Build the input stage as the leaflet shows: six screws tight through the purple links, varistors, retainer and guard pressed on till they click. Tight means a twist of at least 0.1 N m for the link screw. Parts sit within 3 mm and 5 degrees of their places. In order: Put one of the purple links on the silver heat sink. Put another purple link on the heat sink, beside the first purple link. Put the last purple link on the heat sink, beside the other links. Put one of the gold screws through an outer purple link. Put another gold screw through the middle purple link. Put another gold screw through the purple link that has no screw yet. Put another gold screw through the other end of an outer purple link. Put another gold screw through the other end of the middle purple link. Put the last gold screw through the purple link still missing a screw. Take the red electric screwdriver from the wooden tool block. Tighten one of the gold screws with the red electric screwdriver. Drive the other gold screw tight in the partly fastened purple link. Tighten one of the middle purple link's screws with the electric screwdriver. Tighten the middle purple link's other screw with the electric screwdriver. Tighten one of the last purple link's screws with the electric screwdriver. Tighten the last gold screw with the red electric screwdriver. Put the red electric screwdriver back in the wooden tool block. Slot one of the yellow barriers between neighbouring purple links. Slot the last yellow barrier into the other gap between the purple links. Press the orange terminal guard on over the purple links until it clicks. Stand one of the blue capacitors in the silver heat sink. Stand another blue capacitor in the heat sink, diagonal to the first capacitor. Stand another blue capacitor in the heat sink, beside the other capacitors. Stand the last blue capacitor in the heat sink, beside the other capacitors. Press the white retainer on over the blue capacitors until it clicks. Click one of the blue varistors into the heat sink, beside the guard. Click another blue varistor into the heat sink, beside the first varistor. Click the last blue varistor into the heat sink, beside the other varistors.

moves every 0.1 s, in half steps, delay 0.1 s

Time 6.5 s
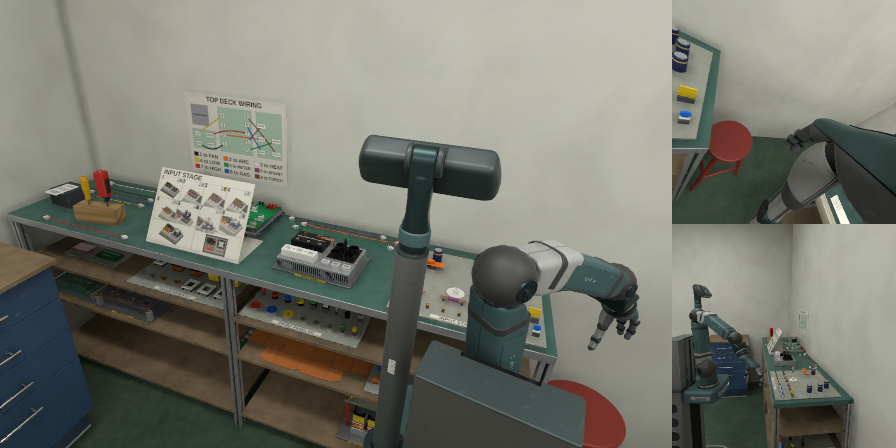C527 R673672449499600501589500545096t515488623i521606624m504606625e574594393

hold
R500494500
R500482500e500482500
R500466500e500464500
R500452500e500454500
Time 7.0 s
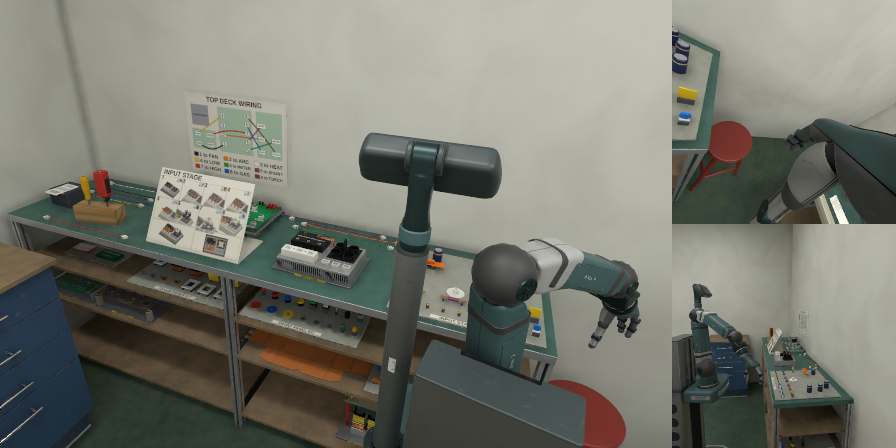C527 R673668449499600501589500545096t515488623i521606624m504606625e574591393

R500446500e497456499
R500448500e497456499
R500454500e500456500
R500458500e500456500
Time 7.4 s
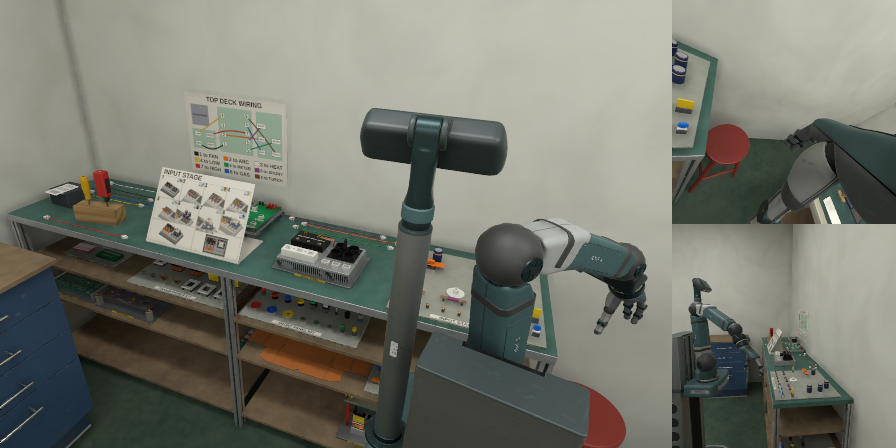C527 R673658449499600501589500545096t515488623i521606624m504606625e574582393

R500456500e500456500
R500458500e500456500
R500468500e503456501
R500484500e505470502
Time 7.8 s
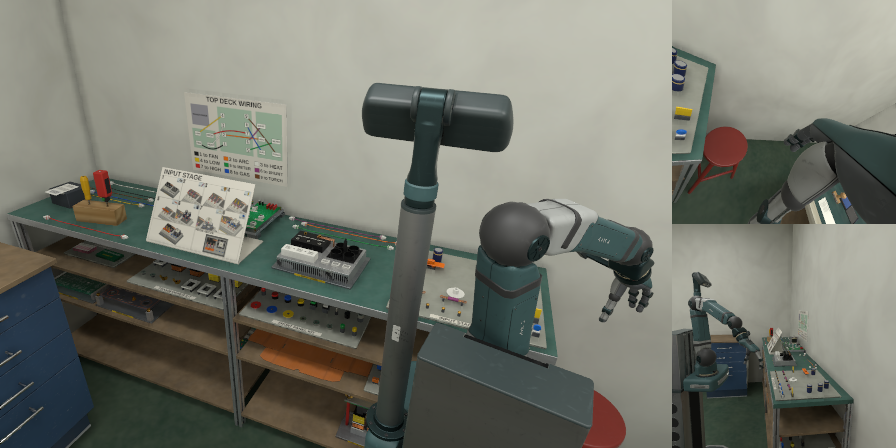C527 R673650449499600501589500545096t515488623i521606624m504606625e574573393

hold
hold
hold
hold
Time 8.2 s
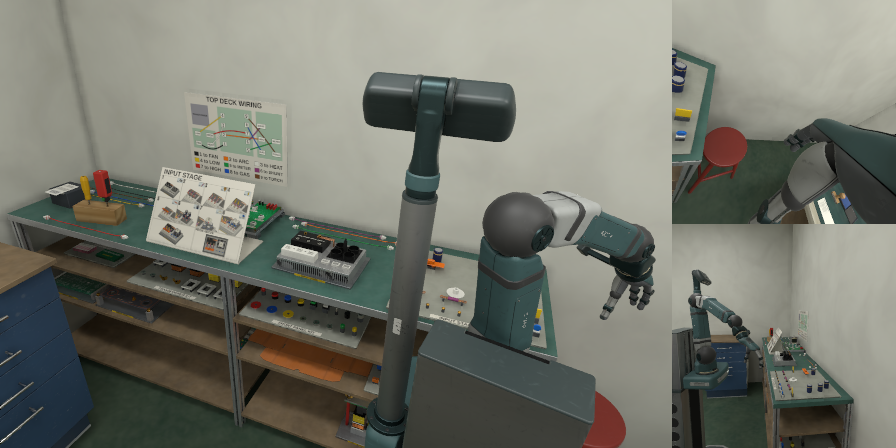C527 R673649449499600501589500545096t515488623i521606624m504606625e574571393

hold
Ri499500500m500495500
Ri497500500m500471496
Ri495500500m501446477
Ri495500500m502447460
Rm502468455
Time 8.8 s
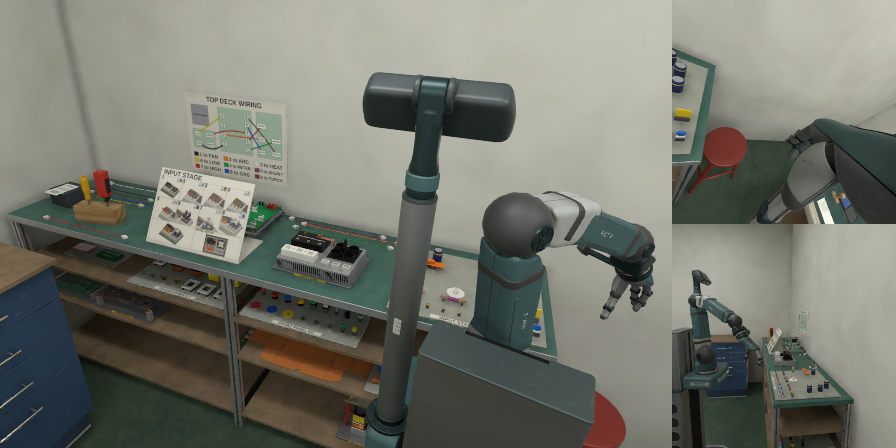C527 R673649449499600501589500545081t515488623i517605624m505563613e574571393

Rm501489471
Rm500499489
Rm500500496
hold
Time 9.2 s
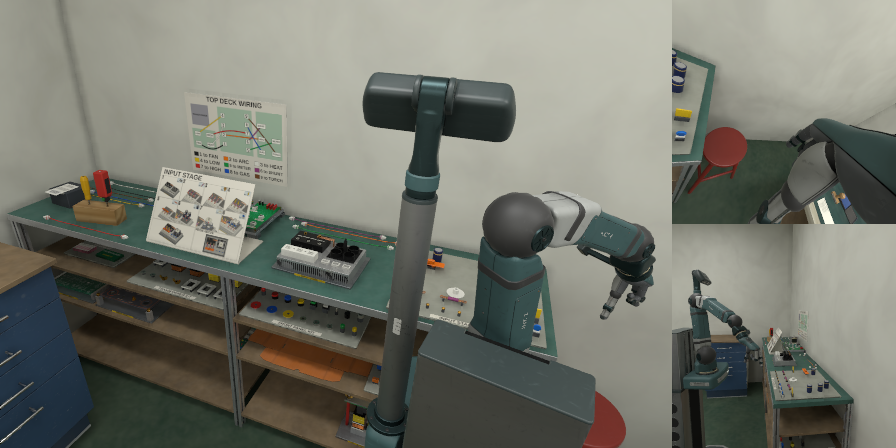C527 R673649449499600501589500545072t515488623i515605624m506544575e574571393

hold
R490498520497488499500t500509502i500485502
R478498541494476496500t500512502i500483502
R468498555492466494500t500512501i500485501
R461498560492464494500t500511500i500489500
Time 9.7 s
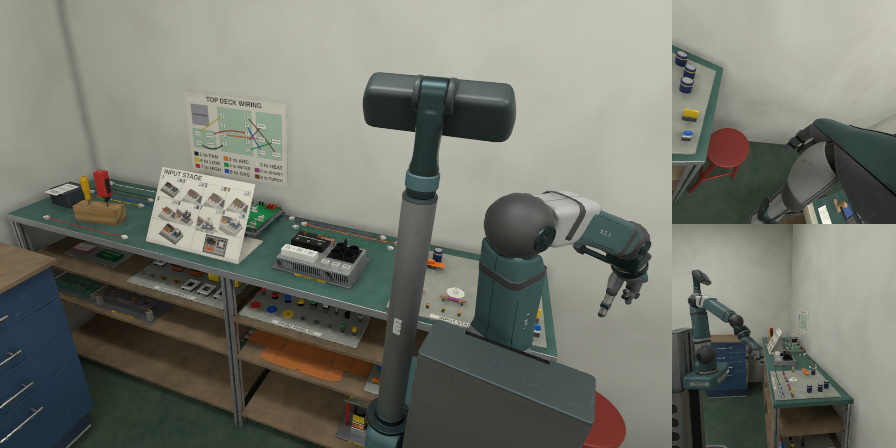C527 R671649454501600498584500554055t515497625i515591626m506544574e575571392

R457498561492462494500t500509500i500490500
R454500562491462492500t500510500i500489500
R451500561491462492500t500510500i500489500
R449498560491462492500t500509500i500488500
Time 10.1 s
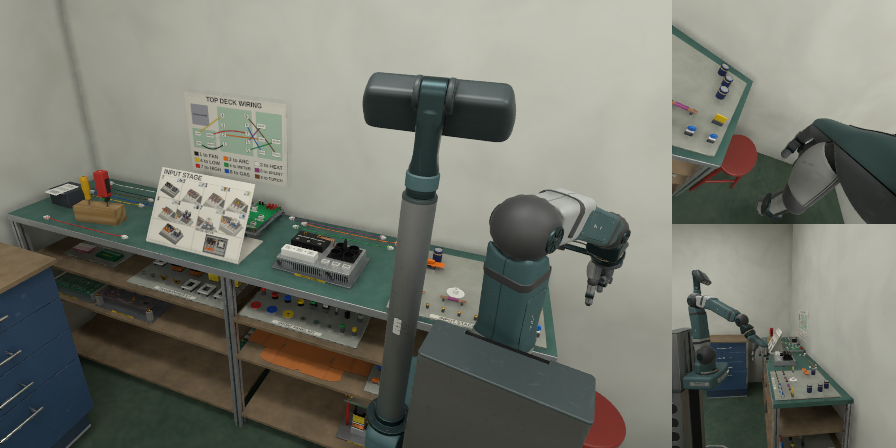C527 R663649465508599492567500574037t515509625i515578626m506544574e577571391

R449498560493462492500t500508500i500489500
R447498560493462492500t500509500i500494500
R447500560493462492500t500510500i500496500
R447498560493462492500t500504499i500497499
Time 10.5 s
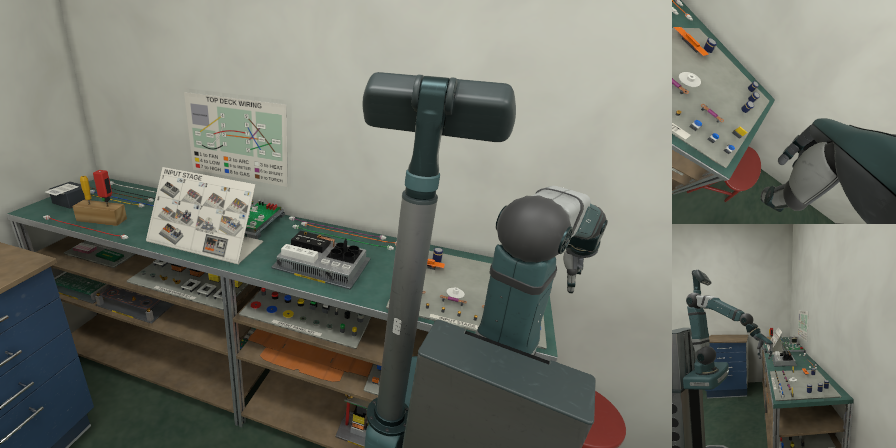C527 R654648476516598490545502589021t515519625i515567626m506544574e580571390

R447498562495462491500t500509498i501488497m500500499
R447500562495462491500t500505500i500499500m500499500
R447500562495462491500t501509498i501493498m500500499
R445498563494462489500t501518495i502486495m500500497
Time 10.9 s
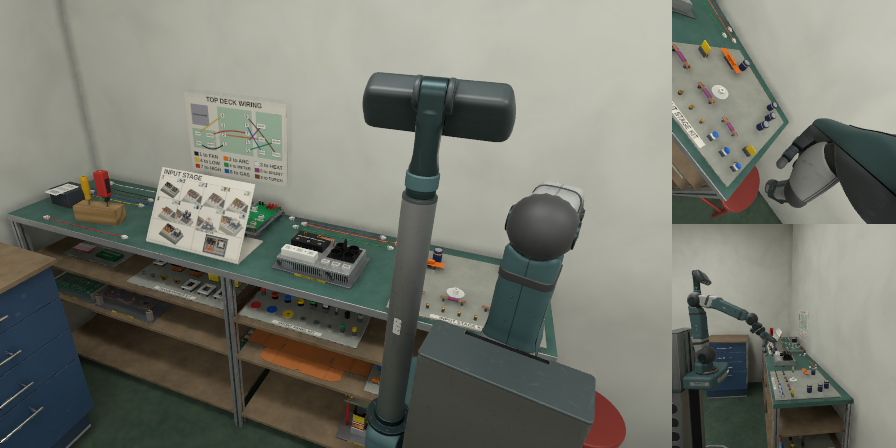C527 R645648488526596491520504598009t515528624i516561625m506543574e584570393

R444498564496462489500t499500501i499504501m500500501
R444498564496462489500t499495502
R444500564496462489500m500500502
R442500566496462489500
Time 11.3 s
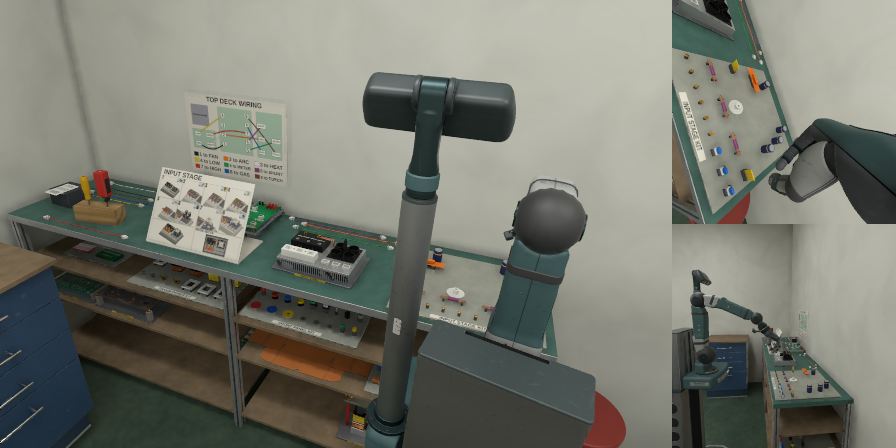C527 R635647500536593495494508600006t515531624i515562625m506543574e588570398

R442500566496462489500i500502500
R442500566498464488500t500499500
R441500569498464488500
R441498569497462486500
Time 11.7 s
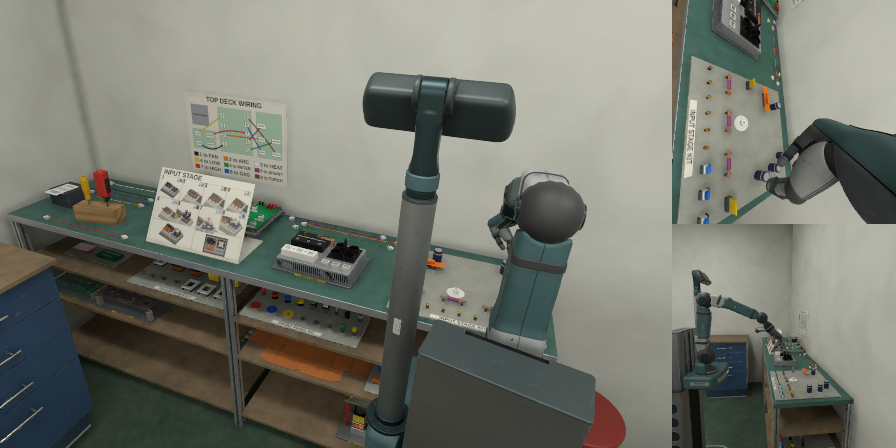C527 R625647514544590503470512595010t515529624i515565625m506544574e591570406

R440498571497462486500
R440498571499464485500
R437500570499464485500
R434500567499464485500
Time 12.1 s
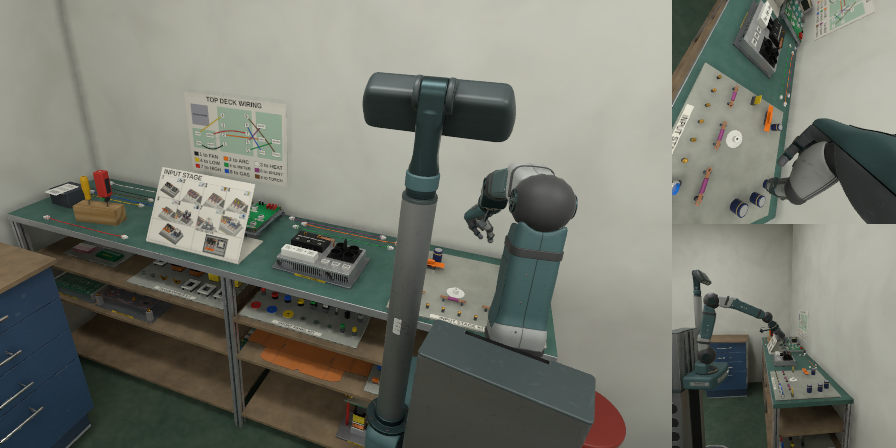C527 R614647528551585513448519583010t515529624i515565625m506544574e592571417

R438500559500468487500
R448498547501474489500
R467498526502484493500
hold
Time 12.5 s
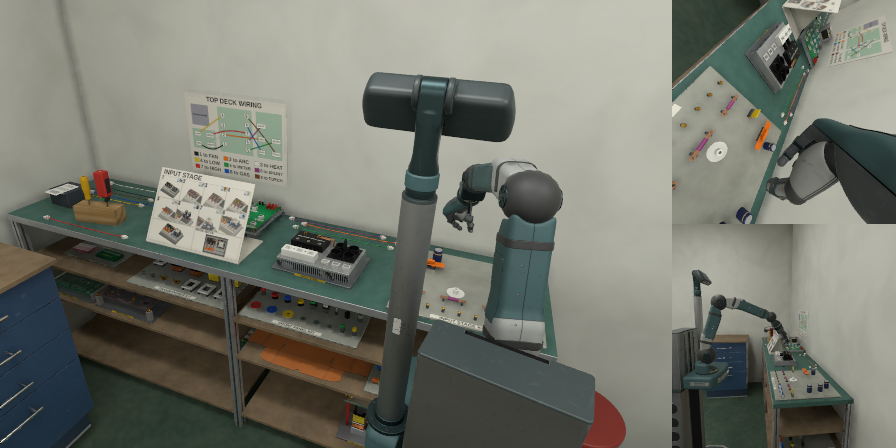C527 R603646540555580523434525571010t515529624i515565625m506544574e591573424

hold
hold
hold
R500500500 B500500497
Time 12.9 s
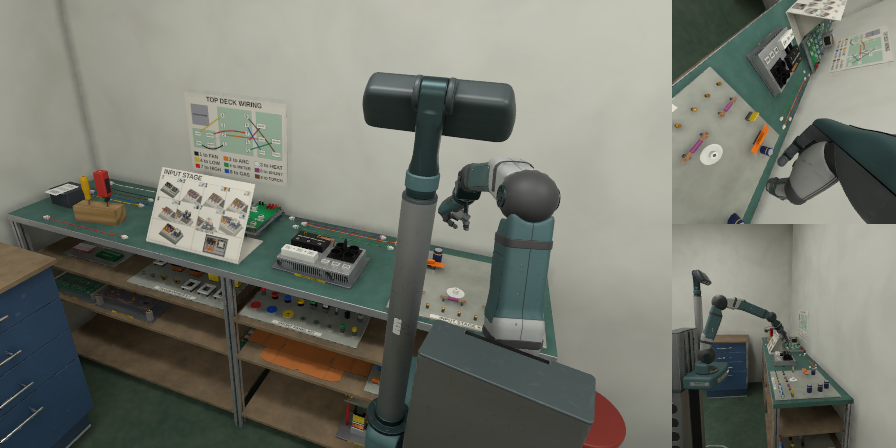C527 R602646540555580525433524570010t515529624i515565625m506544574e591573424

B500500491
B500500483
B500500475
R502500499 B500500468
